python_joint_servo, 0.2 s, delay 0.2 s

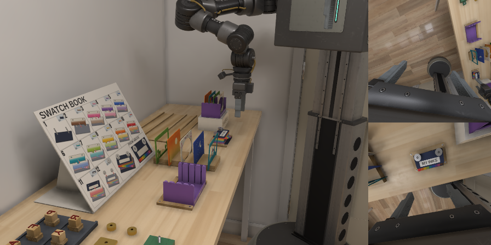R joints 83 19 -119 131 -70 -25 77, 326 -163 140, 0 -1 -100, -84 -54 0, 82. L joints 135 32 -133 89 -75 37 138, 551 351 479, 0 0 -100, 0 -100 0, 110. Torso joints 897. Base. Camera 1280 706 494, -59 -75 -30, -79 62 0
right.servo_j([1.452, 0.326, -2.069, 2.287, -1.229, -0.431, 1.349])
right.gripper.move(0.082)
left.servo_j([2.351, 0.564, -2.326, 1.562, -1.309, 0.639, 2.403])
left.gripper.move(0.110)
torso.move(0.897)
base.move(0.000, 0.000, 0.000)

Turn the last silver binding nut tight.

right.servo_j([1.499, 0.262, -2.052, 2.304, -1.230, -0.374, 1.426])
right.gripper.move(0.110)
left.servo_j([2.350, 0.565, -2.325, 1.564, -1.308, 0.638, 2.405])
